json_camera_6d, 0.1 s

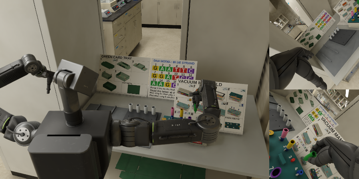R 350 88 1360, 4 86 51, -5 -51 86, 11, tips 13 27 105, 20 52 105, 5 49 105, -8 34 53, -16 31 49. L -419 -11 1260, 4 86 50, -46 46 -76, 81, tips 13 10 103, 18 -89 104, 3 -90 105, -11 -90 102, -24 -88 86. Base. Camera 1780, -4 -86 -50
{"right": {"position": [0.350, 0.088, 1.360], "rotation": [-0.998, 0.058, -0.022, -0.049, -0.508, 0.860], "gripper": 0.011, "thumb": [0.013, 0.027, 0.105], "index": [0.020, 0.052, 0.105], "middle": [0.005, 0.049, 0.105], "ring": [-0.008, 0.034, 0.053], "little": [-0.016, 0.031, 0.049]}, "left": {"position": [-0.419, -0.011, 1.260], "rotation": [0.885, 0.200, -0.419, -0.463, 0.463, -0.756], "gripper": 0.081, "thumb": [0.013, 0.010, 0.103], "index": [0.018, -0.089, 0.104], "middle": [0.003, -0.090, 0.105], "ring": [-0.011, -0.090, 0.102], "little": [-0.024, -0.088, 0.086]}, "base": [0.000, 0.000, 0.000]}

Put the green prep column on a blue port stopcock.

{"right": {"position": [0.372, 0.112, 1.343], "rotation": [-0.999, 0.046, -0.002, -0.025, -0.507, 0.862], "gripper": 0.000, "thumb": [0.014, 0.036, 0.102], "index": [0.019, 0.049, 0.104], "middle": [0.005, 0.044, 0.103], "ring": [-0.009, 0.034, 0.053], "little": [-0.016, 0.031, 0.049]}, "left": {"position": [-0.419, -0.011, 1.260], "rotation": [0.886, 0.200, -0.419, -0.462, 0.464, -0.755], "gripper": 0.081, "thumb": [0.013, 0.010, 0.103], "index": [0.018, -0.089, 0.104], "middle": [0.003, -0.090, 0.105], "ring": [-0.011, -0.090, 0.102], "little": [-0.024, -0.088, 0.086]}, "base": [0.000, 0.000, 0.000]}
